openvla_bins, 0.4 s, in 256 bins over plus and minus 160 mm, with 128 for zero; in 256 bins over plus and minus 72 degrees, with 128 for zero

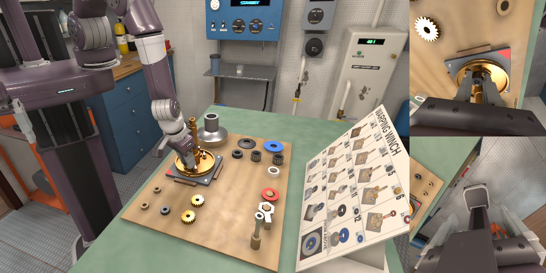R -430 15 482, 3 85 53, -87 29 -41, 94. L -56 84 762, 22 72 66, -70 -36 62, 25. Base. Camera 548, -3 -85 -53

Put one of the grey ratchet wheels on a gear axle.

128 128 128 128 128 128 255 128 129 128 128 128 128 3 128 128 128
